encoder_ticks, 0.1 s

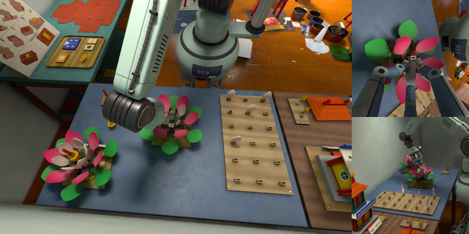R joints 22 40 86 -3 76 -145, 392 -190 152, -48 9 -87, -47 81 35, 1, tips 0 -12 147, 5 3 147, -6 4 146. Torso joints 280. Base. Camera 687 -99 652, -50 -5 -86, -7 100 -1
2297,2504,3028,2016,2908,398,1,0,-12,147,5,3,147,-6,4,146,280,0,0,2048

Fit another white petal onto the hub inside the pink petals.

2294,2506,3033,2015,2898,401,0,0,-3,142,-5,-3,140,4,-2,140,280,0,0,2048
